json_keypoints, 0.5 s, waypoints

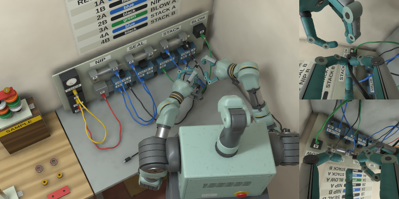R 556 -42 280, 58 57 -59, -55 80 23, 41, tips 0 -28 132, 25 15 132, -24 14 132. L 553 11 262, 84 -55 3, -32 -53 -78, 5, tips 0 10 133, 10 -5 133, -9 -5 133. Base. Camera -473 249 1761, 51 -2 -86, -5 -100 -1
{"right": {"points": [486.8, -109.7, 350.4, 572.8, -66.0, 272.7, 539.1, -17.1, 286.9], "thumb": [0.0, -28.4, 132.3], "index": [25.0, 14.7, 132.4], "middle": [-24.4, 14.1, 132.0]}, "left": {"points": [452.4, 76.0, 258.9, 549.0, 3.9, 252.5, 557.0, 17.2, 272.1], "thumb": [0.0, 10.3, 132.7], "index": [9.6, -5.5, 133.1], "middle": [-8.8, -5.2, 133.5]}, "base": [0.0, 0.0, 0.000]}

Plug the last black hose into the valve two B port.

{"right": {"points": [440.3, -124.7, 312.1, 534.9, -102.4, 235.3, 516.8, -46.7, 253.7], "thumb": [0.0, -28.3, 132.3], "index": [25.1, 14.7, 132.3], "middle": [-24.6, 14.3, 132.1]}, "left": {"points": [474.7, 104.1, 223.7, 565.9, 32.4, 256.1, 569.8, 46.4, 269.9], "thumb": [0.0, -1.8, 123.7], "index": [-6.4, 3.5, 119.0], "middle": [9.1, 4.8, 118.4]}, "base": [0.0, -0.1, 0.000]}
